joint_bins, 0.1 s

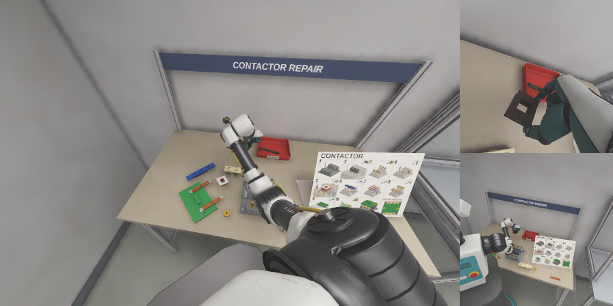R joints 27 18 85 -17 -94 58, 512 -446 154, 0 0 -100, 38 -93 0, 28, tips 16 18 124, 15 76 125, 6 45 62, -10 43 56, -22 42 51. Torso joints 455. Base. Head -32 46. Camera 60 -50 708, 59 -36 -72, -52 -85 0

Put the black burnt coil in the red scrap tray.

128 128 128 128 128 128 34 128 128 128 128 128 128 128 128 128 128 128 128 128 128 128 128 126 123 130 128 128
